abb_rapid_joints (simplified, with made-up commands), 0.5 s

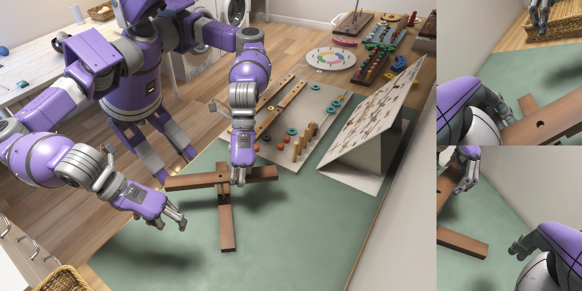R joints 83 82 -46 99 93 -62 -11, 511 -396 172, 0 0 -100, 91 41 0, 96, tips 15 -12 123, 24 105 124, 6 106 125, -10 40 66. L joints 116 6 -89 72 83 -53 21, 565 -162 137, -12 -9 -99, -65 76 1, 34, tips 15 -23 124, 24 -71 125, 6 -71 125, -10 -42 56. Torso joints 387. Base. Camera 876 -542 736, -49 52 -70, 79 61 -10
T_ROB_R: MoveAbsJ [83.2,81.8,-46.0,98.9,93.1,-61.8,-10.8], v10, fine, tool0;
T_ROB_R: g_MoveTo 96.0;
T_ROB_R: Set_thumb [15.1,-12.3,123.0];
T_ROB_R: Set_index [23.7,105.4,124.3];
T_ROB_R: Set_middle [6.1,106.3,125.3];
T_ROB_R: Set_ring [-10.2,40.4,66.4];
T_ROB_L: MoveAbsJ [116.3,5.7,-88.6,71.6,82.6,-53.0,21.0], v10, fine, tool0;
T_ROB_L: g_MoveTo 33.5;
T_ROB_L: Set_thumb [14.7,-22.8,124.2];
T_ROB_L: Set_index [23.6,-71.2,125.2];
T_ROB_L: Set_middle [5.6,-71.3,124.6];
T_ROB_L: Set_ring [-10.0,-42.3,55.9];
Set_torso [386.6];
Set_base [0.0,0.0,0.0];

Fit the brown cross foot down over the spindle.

T_ROB_R: MoveAbsJ [83.2,81.9,-46.0,98.9,93.1,-61.8,-10.8], v10, fine, tool0;
T_ROB_R: Set_thumb [14.9,-12.0,123.1];
T_ROB_R: Set_middle [5.4,106.3,125.3];
T_ROB_R: Set_ring [-10.2,40.4,66.3];
T_ROB_L: MoveAbsJ [114.0,5.2,-90.9,70.2,81.8,-50.3,20.4], v80, fine, tool0;
T_ROB_L: g_MoveTo 18.9;
T_ROB_L: Set_thumb [18.8,-61.7,108.2];
T_ROB_L: Set_index [21.4,-49.7,118.3];
T_ROB_L: Set_middle [5.4,-51.9,116.7];
T_ROB_L: Set_ring [-10.0,-42.4,55.8];
Set_base [0.0,0.1,0.0];
